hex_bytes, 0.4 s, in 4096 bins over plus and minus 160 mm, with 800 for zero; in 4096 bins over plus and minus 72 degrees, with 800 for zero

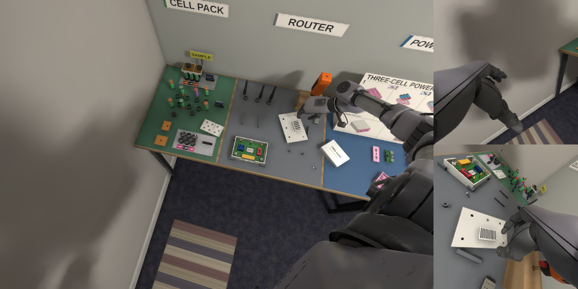R 400 837 460, 2 99 13, -96 -2 29, 17, tips 15 25 124, 22 69 125, 5 43 74, -11 40 66, -27 38 59. L -243 692 -223, 1 96 30, 92 11 -37, 96, tips 15 12 123, 26 -105 124, 5 -106 125, -16 -106 122, -40 -102 103. Base. Camera 909, 0 93 36, 100 0 0

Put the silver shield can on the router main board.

6C050F8798086A9913D3D800800800800800800800800800800800800800800800800800800800800800000800800800800800800800800800800800800800800800800800800
